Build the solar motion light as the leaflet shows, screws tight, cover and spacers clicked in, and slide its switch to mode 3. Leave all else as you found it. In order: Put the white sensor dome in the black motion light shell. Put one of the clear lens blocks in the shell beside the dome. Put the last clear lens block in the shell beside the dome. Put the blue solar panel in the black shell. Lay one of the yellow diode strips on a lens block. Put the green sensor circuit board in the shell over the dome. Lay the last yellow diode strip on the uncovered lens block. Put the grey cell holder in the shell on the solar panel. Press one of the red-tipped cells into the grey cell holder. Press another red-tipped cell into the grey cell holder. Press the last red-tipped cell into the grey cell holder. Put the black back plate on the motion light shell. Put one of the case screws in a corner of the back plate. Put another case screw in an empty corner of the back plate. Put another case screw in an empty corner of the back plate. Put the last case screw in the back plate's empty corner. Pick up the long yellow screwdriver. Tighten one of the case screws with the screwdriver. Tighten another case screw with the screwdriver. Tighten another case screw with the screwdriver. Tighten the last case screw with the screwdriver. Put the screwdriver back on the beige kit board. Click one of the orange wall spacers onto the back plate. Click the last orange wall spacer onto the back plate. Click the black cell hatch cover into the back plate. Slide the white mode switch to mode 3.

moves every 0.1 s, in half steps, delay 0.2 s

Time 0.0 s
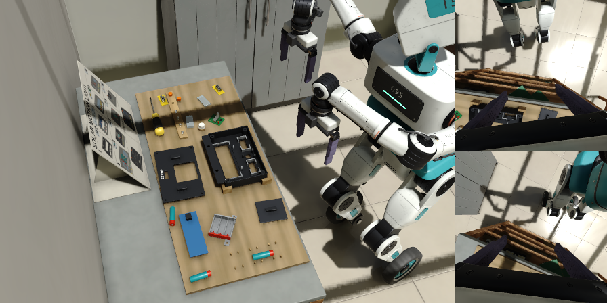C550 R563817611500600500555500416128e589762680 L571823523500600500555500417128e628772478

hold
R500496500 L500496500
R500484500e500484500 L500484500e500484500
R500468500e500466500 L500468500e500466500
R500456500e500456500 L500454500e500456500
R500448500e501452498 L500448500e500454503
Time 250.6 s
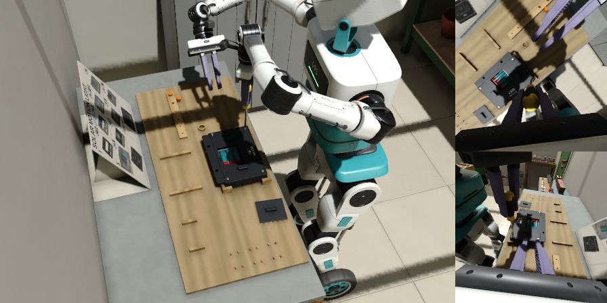C550 R492815583521564426404500472020e534777682 L518811566500600500538500592033e536736494

L498508499500612500500e487532494
L498508499500614500500e488530495
L498508499500614500500e490528497
L498508499500612500500e491526498
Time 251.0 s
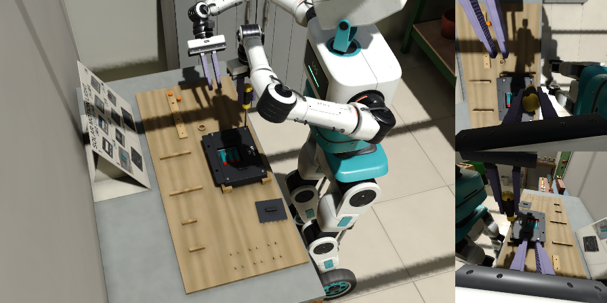C550 R492815583521564426404500472020e534777682 L518811566500600500595500531033e533742492

L498508499500612500500
L498508499500612500500
L498508499500612500500
L499508502500614500500
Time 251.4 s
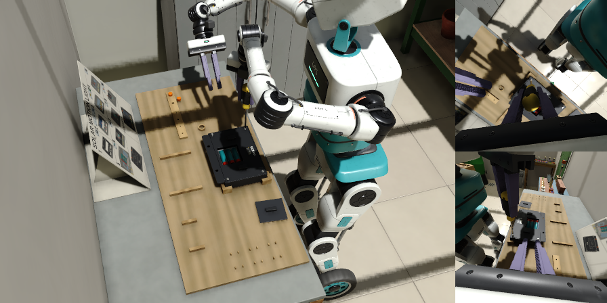C550 R492815583521564426404500472020e534777682 L518812566500600500586500449033e531747492

L499508502500614500500
L500508500500614500500
L500508500500604500500
L500508500500564500500
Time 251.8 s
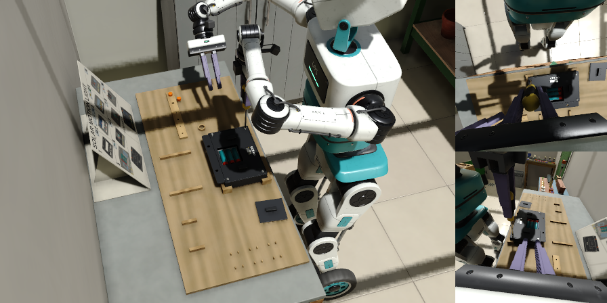C550 R492815583521564426404500472020e534777682 L518812566500600500518500402033e530752492

L500508500500524500500
hold
hold
L498500499
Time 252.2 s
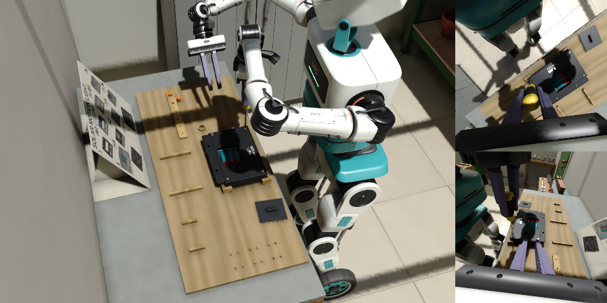C550 R492815583521564426404500472020e534777682 L518812566500600500478500402033e529754492

L500492500500492500500
L500490500500452500500
L500494500500410500500e506478499
L500500500500394500500
L498500499500390500500
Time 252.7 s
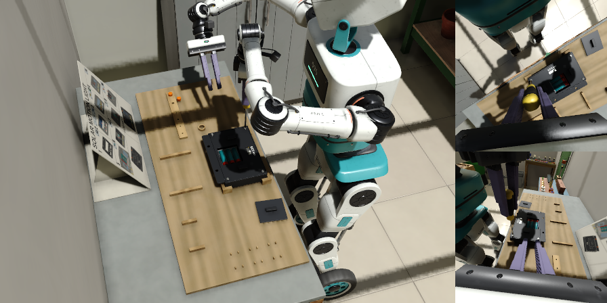C550 R492815583521564426404500472020e534777682 L518810566500600500494500400033e529753492

L498500499501388498500
L500500500503388500500
L501500498500390500500
L502498501500390500500e509472502
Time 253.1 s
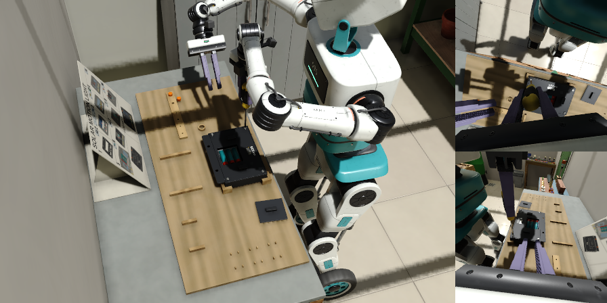C550 R492815583521564426404500472020e534777682 L518810566500600500570500429033e531749492

L502498501500388500500
L500500500500388500500
L500500500500390500500
L500500500500388500500
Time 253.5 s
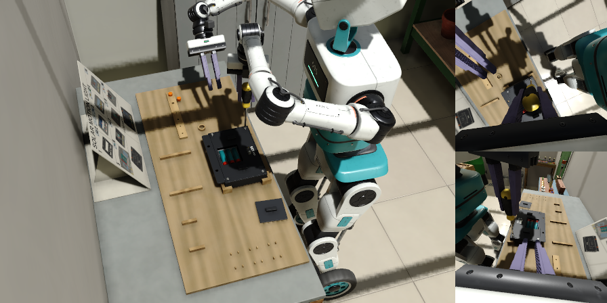C550 R492815583521564426404500472020e534777682 L518810566500600500600500495033e532743492

L500500500500388500500e515466504
L500500500500390500500
L500498500500390500500
L502500501500388500500
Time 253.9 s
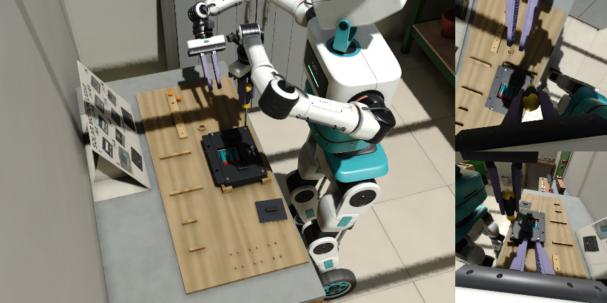C550 R492815583521564426404500472020e534777682 L518811566500600500561500579033e535737493

L500500500500388500500
L500498500500388500500
L500498500500388500500
L500500500500390500500
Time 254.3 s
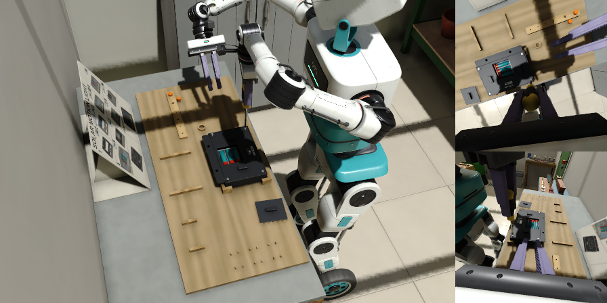C550 R492815583521564426404500472020e534777682 L518811566500600500480500598033e538731495

L500500500500390500500e526464519
L500500500500396500500
L500502500500436500500
L500506500
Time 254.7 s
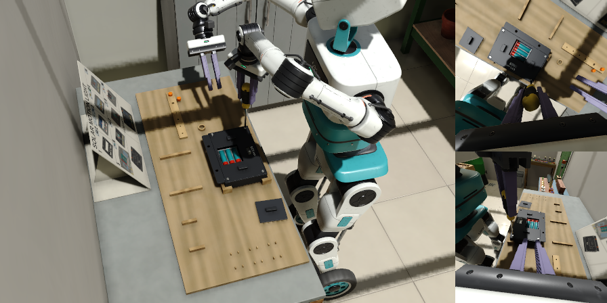C550 R492815583521564426404500472020e534777682 L518811566500600500413500549033e543723498

L500510500498498499500
L500510500
L500508500500500500500
hold
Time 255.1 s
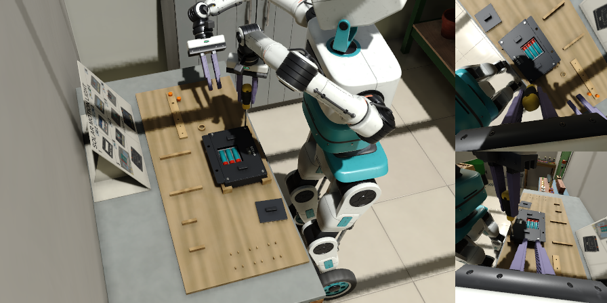C550 R492815583521564426404500472020e534777682 L518812566500600500403500523033e545721500

hold
L500508500500548500500
L501508498500596500500
L500508497501612498500
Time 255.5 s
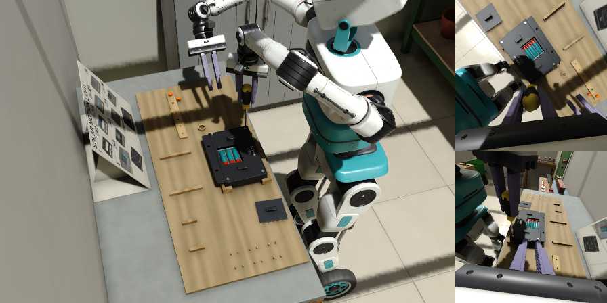C550 R492815583521564426404500472020e534777682 L518812566500600500404500527033e545721500

L500508497501614498500
L500508500500614500500
L500508500500614500500
L498508499501612498500
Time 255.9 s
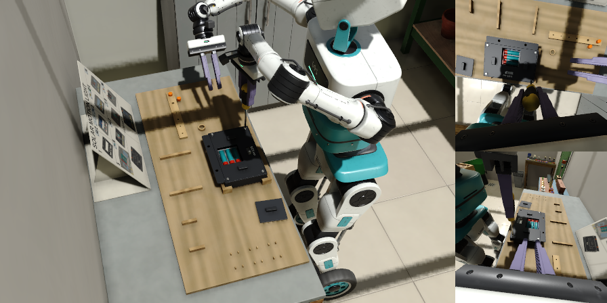C550 R492815583521564426404500472020e534777682 L518812566500600500456500590033e540728496

L498508499501612498500
L500508500500614500500
L500508500500614500500e488528493
L498508499501614498500e489526491
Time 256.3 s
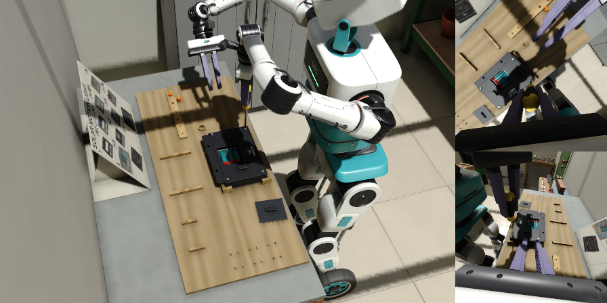C550 R492815583521564426404500472020e534777682 L518812566500600500538500592033e536735494

L498508499501614498500
L498508499500614500500
L500508500500614500500
L498508499500614500500
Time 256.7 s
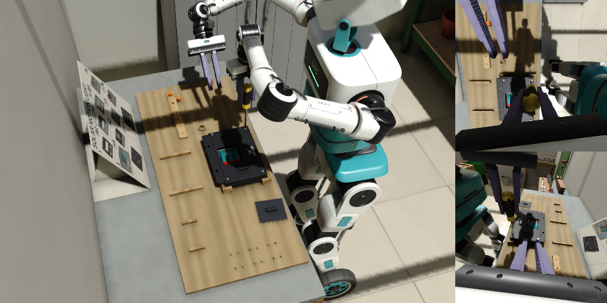C550 R492815583521564426404500472020e534777682 L518812566500600500595500531033e533741493

L498508499500614500500
L498508499500612500500
L498508499500612500500
L500508500500614500500
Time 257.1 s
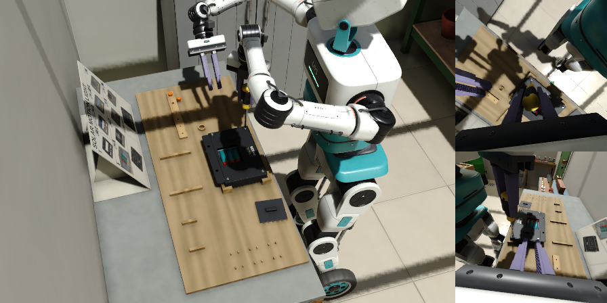C550 R492815583521564426404500472020e534777682 L518812566500600500586500449033e531747492

L500508500500614500500
L500508500498614499500e496518499
L498508499498606499500e496516502
L498508499500566500500e496516502
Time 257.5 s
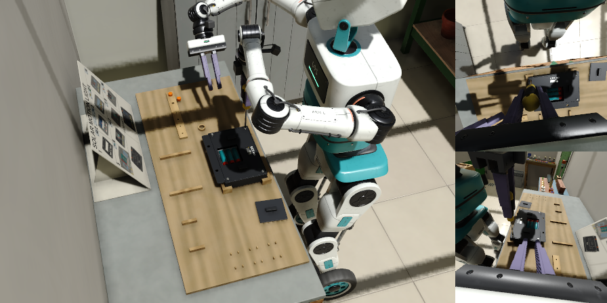C550 R492815583521564426404500472020e534777682 L518812566499600500518500402033e530752492

L498508499500524500500e498508499
hold
hold
L500500500
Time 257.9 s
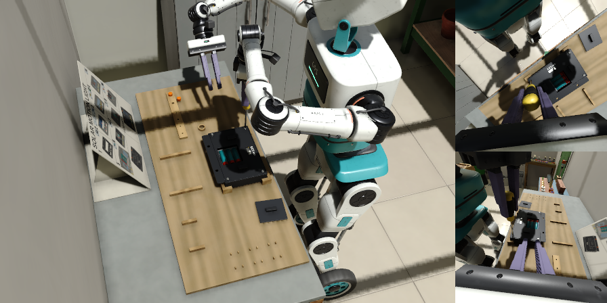C550 R492815583521564426404500472020e534777682 L518812566500600500478500402033e529753492

L500492500500492500500
L498490499500452500500
L498496499500410500500
L500500500500394500500
L500500500500390500500
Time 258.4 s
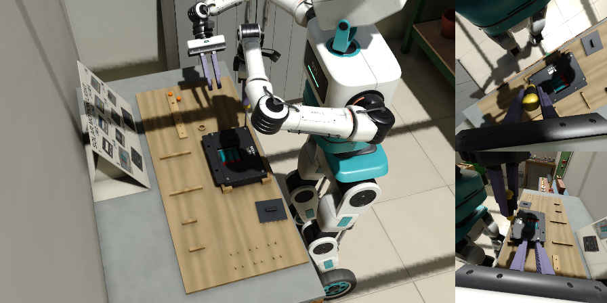C550 R492815583521564426404500472020e534777682 L518811566500600500494500400033e530752492

L500498500500388500500
L500498500500388500500e508474496
L500500500502390501500
L500500500502390501500
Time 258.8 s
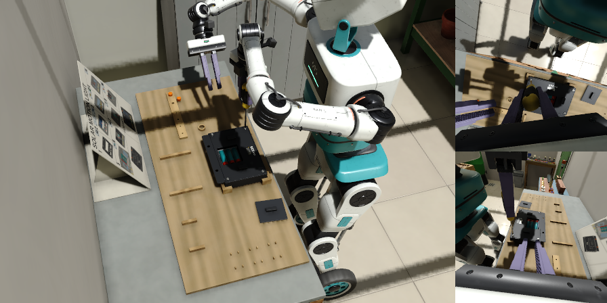C550 R492815583521564426404500472020e534777682 L518811566500600499562500421033e531748493

L501500498501388498500
L501500498501388498500
L500500500500388500500e513468503
L500498500500390500500
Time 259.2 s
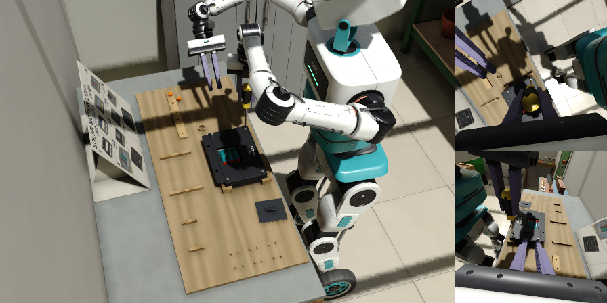C550 R492815583521564426404500472020e534777682 L518811566500600500600500506033e532743492

L500498500500390500500
L500500500500388500500
L502500501500388500500
L502500501500388500500
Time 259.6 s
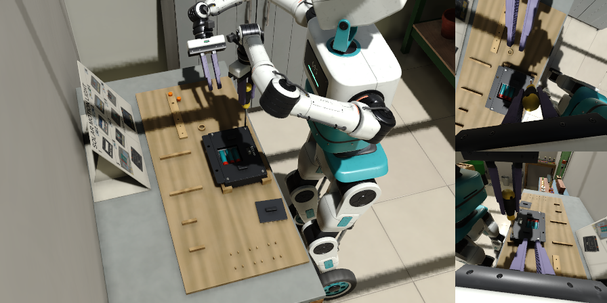C550 R492815583521564426404500472020e534777682 L518811566500600500561500579033e535737493

L500500500498390499500
L500498500498390499500
L499498502500388500500e524462518
L500500500500388500500
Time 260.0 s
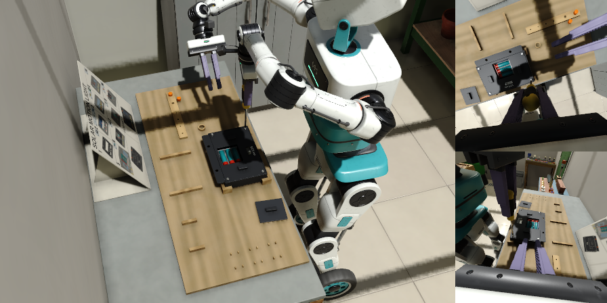C550 R492815583521564426404500472020e534777682 L518811566500600500480500598033e538730495

L500500500500390500500
L500500500500398500500
L500502500500436500500
L500506500500478500500
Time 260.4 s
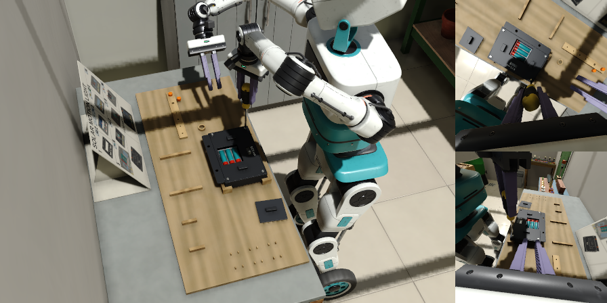C550 R492815583521564426404500472020e534777682 L518811566500600500413500549033e544723498

L500510500
L500510500
hold
hold
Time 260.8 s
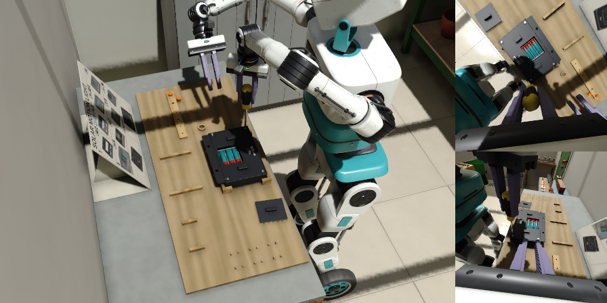C550 R492815583521564426404500472020e534777682 L518812566500600500403500522033e545720500

hold
L500508500500548500500
L500508500500596500500
L500508500500612500500
L500508497500612500500
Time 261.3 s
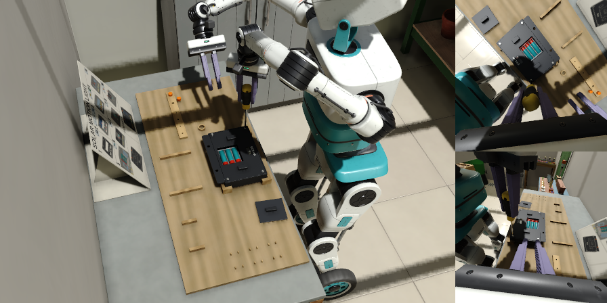C550 R492815583521564426404500472020e534777682 L518812566500600500407500536033e544722499

L500508497500614500500
L498508499501614498500
L498508499501614498500
L500508500500614500500
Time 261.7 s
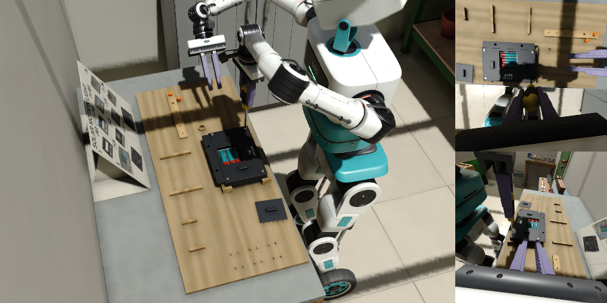C550 R492815583521564426404500472020e534777682 L518812566500600500465500594033e539729496

L500508500500614500500
L498508499500614500500e486530491
L498508499501612498500e488528493
L498508499501612498500
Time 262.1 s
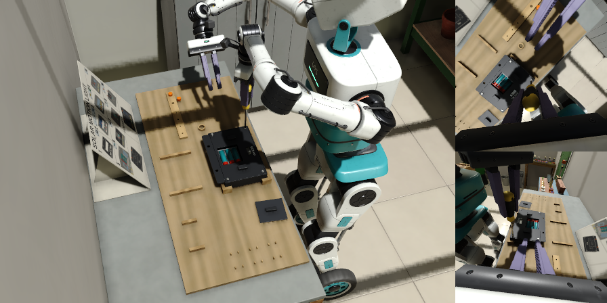C550 R492815583521564426404500472020e534777682 L518812566500600499548501588033e535736494

L498508499500614500500
L498508499500614500500
L498508499500614500500
L498508499500614500500
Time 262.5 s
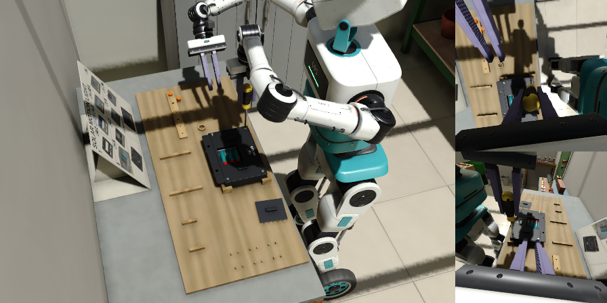C550 R492815583521564426404500472020e534777682 L518812566500600500598500521033e533742493

L500508500500614500500
L500508500500614500500
L500508500500614500500e494520498
L498508499500614500500e494518501
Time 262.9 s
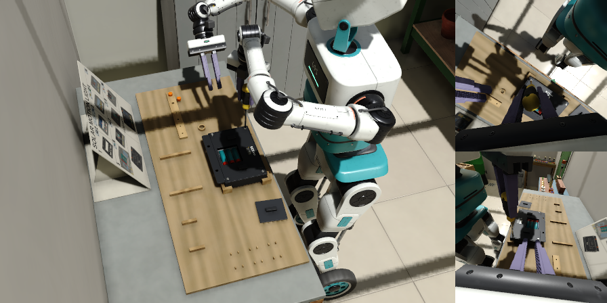C550 R492815583521564426404500472020e534777682 L518812566500600500580500440033e531748492

L498508499498614499500e494522501
L498508499498604499500e494522501
L498508499500566500500
hold
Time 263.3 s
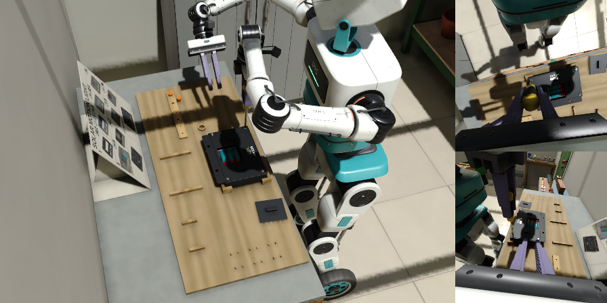C550 R492815583521564426404500472020e534777682 L518812566500600500507500400033e530752492

hold
hold
L500500500
L500492500500494500500
L498490499500454500500
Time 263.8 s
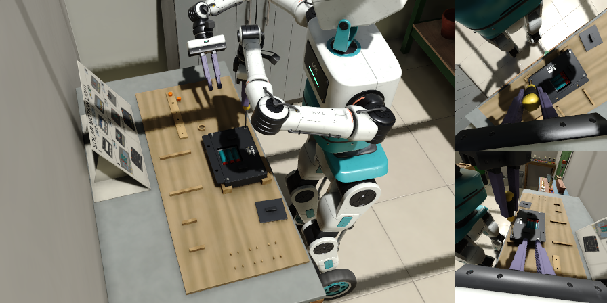C550 R492815583521564426404500472020e534777682 L518812566500600500478500402033e529753492

L498496499500410500500
L500500500500392500500
L500500500501390498500
L500500500501390498500
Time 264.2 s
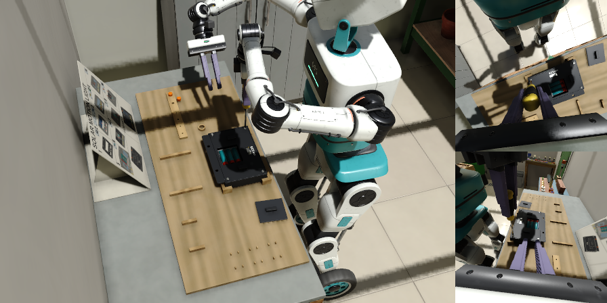C550 R492815583521564426404500472020e534777682 L518811566500600500513500401033e530751492

L501498498500388500500e508474499
L500498500500388500500
L500500500500388500500
L500500500500388500500
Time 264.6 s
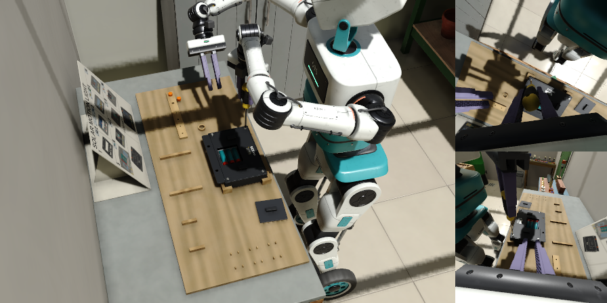C550 R492815583521564426404500472020e534777682 L518811566500600500584500445033e531746492

L500500500500390500500e512470502
L500500500500390500500
L502498501500388500500
L502498501500388500500
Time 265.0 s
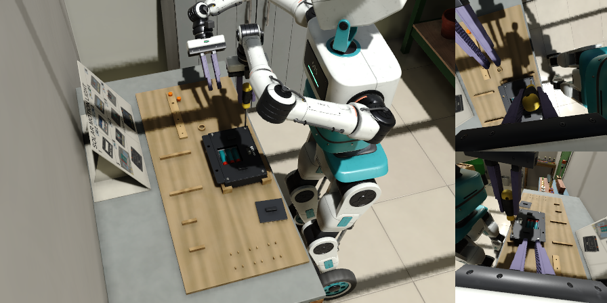C550 R492815583521564426404500472020e534777682 L518811566500600500596500527033e533741492

L500500500500390500500
L500500500500390500500
L500500500500388500500e520464511
L500500500500388500500
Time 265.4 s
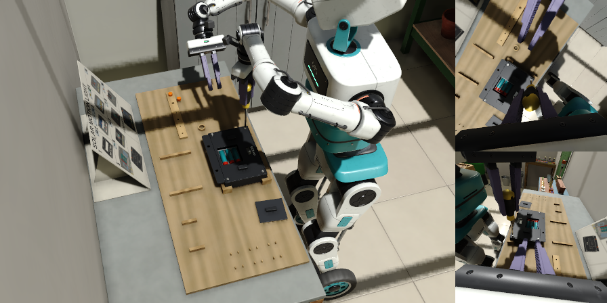C550 R492815583521564426404500472020e534777682 L518811566500600500543500590033e536735493

L500498500500390500500
L500498500500390500500
L500500500498388499500
L500500500498388499500
